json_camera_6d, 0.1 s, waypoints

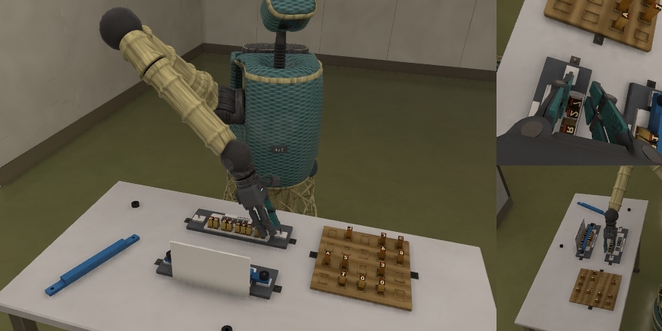R 58 174 1259, 39 86 34, -28 46 -84, 31. Base. Camera 1703, 2 -87 -49
{"arm": {"position": [0.058, 0.174, 1.259], "rotation": [0.878, -0.233, -0.419, -0.280, 0.459, -0.843], "gripper": 0.031}, "base": [0.000, 0.000, 0.000]}

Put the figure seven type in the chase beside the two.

{"arm": {"position": [0.059, 0.173, 1.258], "rotation": [0.877, -0.234, -0.419, -0.281, 0.458, -0.843], "gripper": 0.032}, "base": [0.000, 0.000, 0.001]}
